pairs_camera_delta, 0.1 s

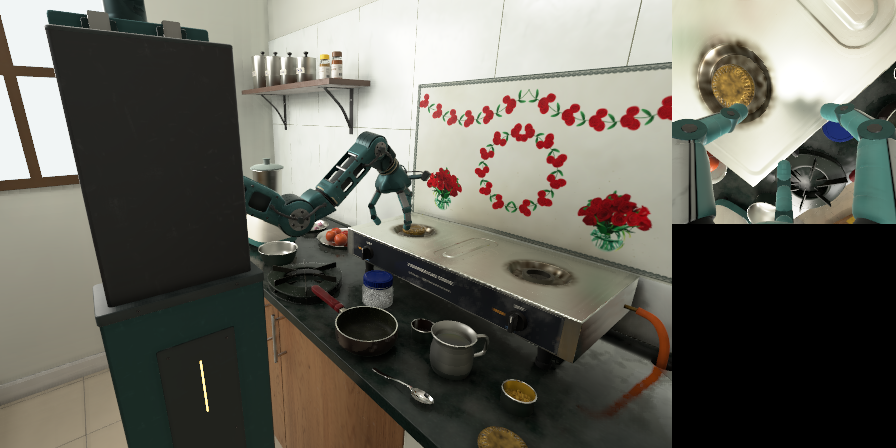R 178 -15 1011, 18 91 38, -67 40 -63, 95, tips 0 -56 152, 49 28 153, -48 28 152. Base. Camera 503, 0 -95 -30

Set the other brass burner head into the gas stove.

position x=-34 y=+22 z=-34 rotation rx=-1.0 ry=+2.3 rz=+2.7 grip=+1 thumb thumb_x=+0 thumb_y=+0 thumb_z=+0 index index_x=+1 index_y=+0 index_z=+0 middle middle_x=+0 middle_y=+0 middle_z=+0 | base forward=+0 left=+0 turn_left=+0.0
